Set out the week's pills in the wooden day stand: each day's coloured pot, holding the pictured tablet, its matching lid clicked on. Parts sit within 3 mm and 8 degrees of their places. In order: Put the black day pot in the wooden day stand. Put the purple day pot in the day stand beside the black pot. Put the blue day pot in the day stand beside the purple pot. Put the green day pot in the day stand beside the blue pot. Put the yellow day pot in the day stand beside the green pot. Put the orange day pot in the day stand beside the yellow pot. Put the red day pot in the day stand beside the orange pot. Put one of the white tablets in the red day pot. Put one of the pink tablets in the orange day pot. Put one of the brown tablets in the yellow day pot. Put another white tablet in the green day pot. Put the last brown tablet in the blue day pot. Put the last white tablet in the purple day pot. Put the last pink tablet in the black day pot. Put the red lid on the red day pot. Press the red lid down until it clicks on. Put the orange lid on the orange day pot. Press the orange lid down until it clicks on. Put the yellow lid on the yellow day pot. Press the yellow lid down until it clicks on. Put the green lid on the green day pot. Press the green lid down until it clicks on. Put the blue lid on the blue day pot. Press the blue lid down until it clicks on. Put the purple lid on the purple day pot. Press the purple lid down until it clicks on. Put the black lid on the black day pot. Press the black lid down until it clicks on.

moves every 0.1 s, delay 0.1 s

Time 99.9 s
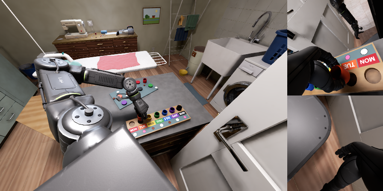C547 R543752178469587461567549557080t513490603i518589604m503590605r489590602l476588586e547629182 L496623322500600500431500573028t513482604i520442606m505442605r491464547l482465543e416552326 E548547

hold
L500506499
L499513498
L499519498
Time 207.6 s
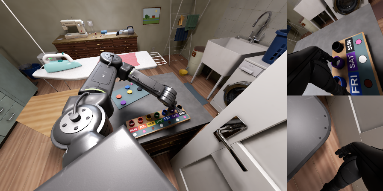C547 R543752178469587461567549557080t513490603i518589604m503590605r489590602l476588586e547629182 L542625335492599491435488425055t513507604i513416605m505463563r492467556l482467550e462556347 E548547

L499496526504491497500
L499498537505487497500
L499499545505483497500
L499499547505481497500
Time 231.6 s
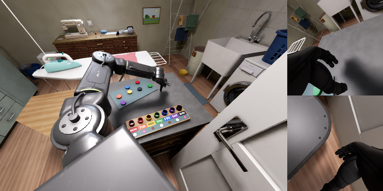C547 R543752178469587461567549557080t513490603i518589604m503590605r489590602l476588586e547629182 L530625390500600500448500415048t513491605i520429605m505430605r492466555l482467550e451555345 E548547

L444499542
L444499542
L444498542
L444499542501500501500
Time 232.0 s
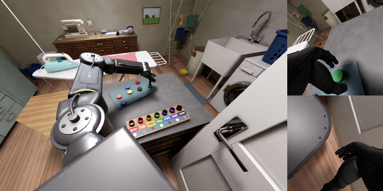C547 R543752178469587461567549557080t513490603i518589604m503590605r489590602l476588586e547629182 L513625403501600499448500415047t513490605i520430605m505431605r492466555l482467550e442555342 E548547

L445503541
L449507538
L456512532
L467515524
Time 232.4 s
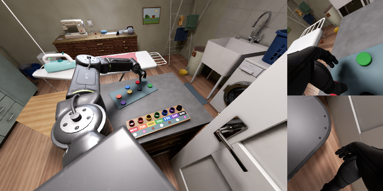C547 R543752178469587461567549557080t513490603i518589604m503590605r489590602l476588586e547629182 L494627418500600499448500415047t513491605i520430605m505431605r492466555l482467550e441557341 E548547

L479515515e510507503
L489512507e509504503
Re501500499
L499502500
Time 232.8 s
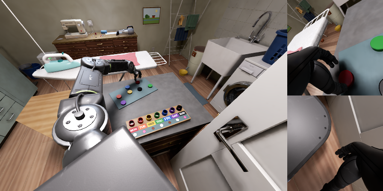C547 R543752178469587461567549557080t513490603i518589604m503590605r489590602l476588586e547629182 L487632423500600500447500415047t513491605i520430605m505431605r492466555l482467550e444560342 E548547

hold
hold
hold
hold
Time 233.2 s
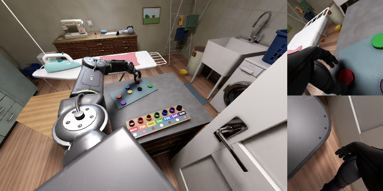C547 R543752178469587461567549557080t513490603i518589604m503590605r489590602l476588586e548629181 L487633423500600500448500415047t513491605i520430605m505431605r492466555l482467550e444560342 E548547

hold
L501498498
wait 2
L500498498
hold
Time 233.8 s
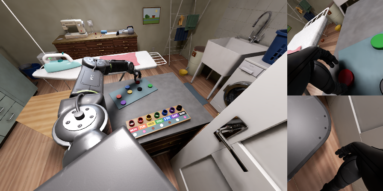C547 R543752178469587461567549557080t513490603i518589604m503590605r489590602l476588586e548629181 L487632423500600500447500415047t513491605i520430605m505431605r492466555l482467550e444559342 E548547

hold
L500504498
L499510498
L499514498
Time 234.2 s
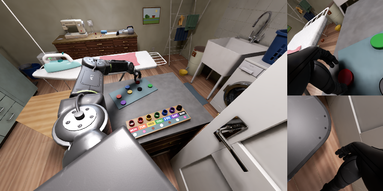C547 R543752178469587461567549557080t513490603i518589604m503590605r489590602l476588586e548629181 L487634423500600500447500415047t513491605i520430605m505431605r492466555l482467550e444560342 E548547

L500515498
L500513499
L500510499
L500506499
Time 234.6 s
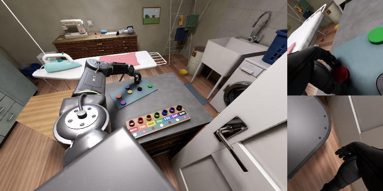C547 R543752178469587461567549557080t513490603i518589604m503590605r489590602l476588586e548629181 L487639423500600500447500415047t513491605i520430605m505431605r492466555l482467550e446563343 E548547

Lt500498500i500503500m500503500
L500501498t500492500i500508500m500505500
Lt500491500i500505500m500505500
Lt500496500i500505500m500505500
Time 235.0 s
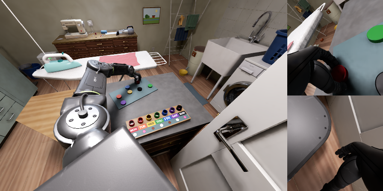C547 R543752178469587461567549557080t513490603i518589604m503590605r489590602l476588586e548629181 L487640423500600500447500415037t513485605i520436605m505435605r492466555l482467550e446563343 E548547

L499499499t500501500i500501500m500502500
Lt500494499i500504499m500503499
Lt501485497i500506499m500505498r500500498l500499498
Lt502480495i499508498m500507497l501500498
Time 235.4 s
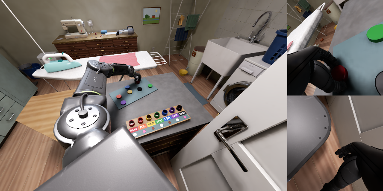C547 R543752178469587461567549557080t513490603i518589604m503590605r489590602l476588586e548629181 L487640423500600500448500415035t513485605i520438605m505436605r492466555l482467549e446563343 E548547

Lm500508498r500500497l501499498
L500496498t501482496i499510498m500510498l501499498
L500492498500502500500r500500498l500500498
L500484496500505500500r500500498l500500498
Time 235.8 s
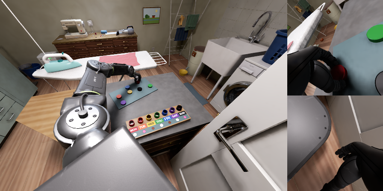C547 R543752178469587461567549557080t513490603i518589604m503590605r489590602l476588586e548629181 L487639423500600500447500415034t513483604i520438605m505436605r492466552l483466546e446563343 E548547

L500476492500509500500
L500469484500513500500r499500498l500500498
L499466474500517500500
L498470466500520500500r500500498l500499498
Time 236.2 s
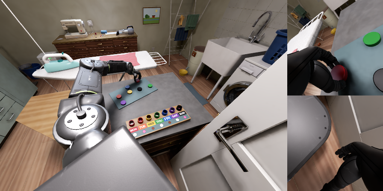C547 R543752177469587461567549557080t513490603i518589604m503590605r489590602l476588586e548629181 L487630418500600500436500423034t513483604i520438605m505436605r492466550l482466544e438559340 E548547

L498476460500522500500
L498484458500523500500
L499490457499524500500r500499499
L499495458499524499500
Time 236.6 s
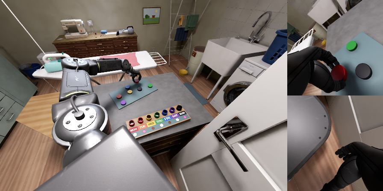C547 R543752178469587461567549557080t513490603i518589604m503590605r489590602l476588586e548629182 L486624405499600501418500443034t513483604i520438605m505436605r492466548l482465543e427556335 E548547

L499497459499524499500
L498499460499523500500
L498499461499523500500
L499500462499524500500r499499499
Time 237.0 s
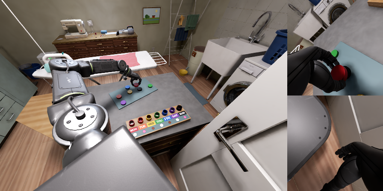C547 R543752178469587461567549557080t513490603i518589604m503590605r489590602l476588586e548629182 L485623391500600501405500468034t513483604i520438605m505436605r492465548l482465543e421555330 E548547

L499500462499524500500
L498500462499524500500
L498499463499523500500
L498499463499523500500
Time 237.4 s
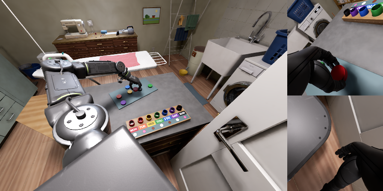C547 R543752178469587461567549557080t513490603i518589604m503590605r489590602l476588586e548629182 L485623379500600501400500496034t513483604i520438605m505436605r491464547l482465543e417554327 E548547

L499499463499524500500
L499500463499524500500e494501494
L499500463500524500500e495502494
L499500463500523500500e494502494
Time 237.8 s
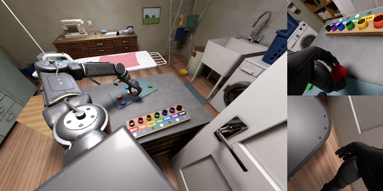C547 R543752178469587461567549557080t513490603i518589604m503590605r489590602l476588586e548629181 L484623365500600501404500528034t513483604i520438605m505436605r491464547l482465543e415554325 E548547

Re497500501 L498499463499523500500
L498499463499523500500
L499500462499523500500
L499500461500523500500
